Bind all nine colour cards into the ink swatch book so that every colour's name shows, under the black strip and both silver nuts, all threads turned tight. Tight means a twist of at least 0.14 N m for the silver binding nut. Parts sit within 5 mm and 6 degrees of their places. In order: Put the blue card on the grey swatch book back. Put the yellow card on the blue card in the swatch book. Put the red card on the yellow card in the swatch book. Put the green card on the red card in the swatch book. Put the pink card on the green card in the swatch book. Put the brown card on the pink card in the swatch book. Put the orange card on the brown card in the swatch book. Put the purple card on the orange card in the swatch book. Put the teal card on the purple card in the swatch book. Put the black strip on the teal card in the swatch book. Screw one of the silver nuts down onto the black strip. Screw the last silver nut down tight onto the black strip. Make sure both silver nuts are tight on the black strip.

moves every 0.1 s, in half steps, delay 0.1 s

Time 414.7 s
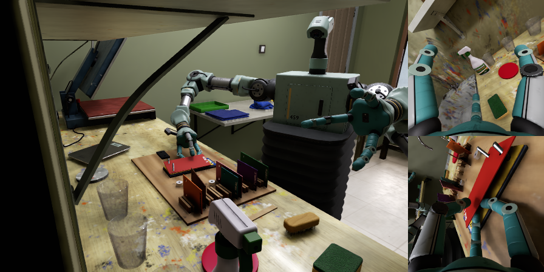C518 R485601490524545414490589544022t500480647i516510646m484509646e489540599 L566540384412509454455516588142t500582647i571459647m429459647e658592400

R497492508562502531500e481326397
R498496509564500532500i501501500m499501501e489302353
R499498512564498532500m499501501
R498498516560498529500i501500500
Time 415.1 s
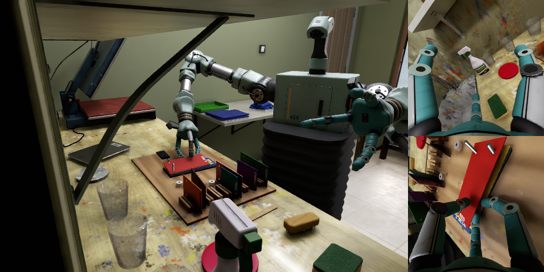C518 R483601492512574434477567571024t500479647i517510647m482508646e487516587 L566540384412509454455516588142t500582647i571459647m429459647e658592400

R496492519553500526500m498504501
R495482516540500520500
R496474512527500515500m500501500
R498476509
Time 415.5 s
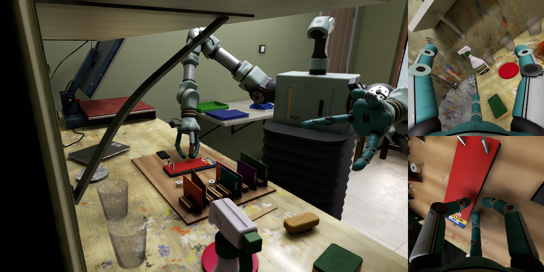C518 R482601495501590457469541586026t500479647i518510646m481511647e492490559 L567540383412509454455516588142t500582647i571459647m429459647e658592400

hold
hold
hold
hold
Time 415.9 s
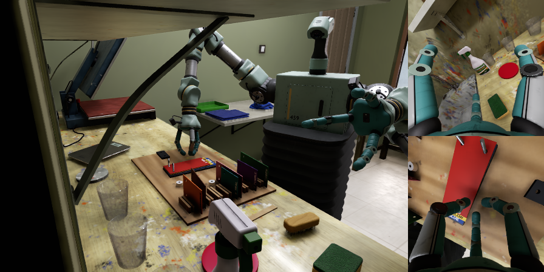C518 R481599496499592461468537587025t500479647i518510646m482511647e495485554 L567540383412508454455516588142t500582647i571459647m429459647e658592400

hold
hold
R505490504490502497500t500503500i498499500m502499500
R506484505479502492500t500504498i495497498m505497498
R506480505465504487500t500503500i497499500m503498500
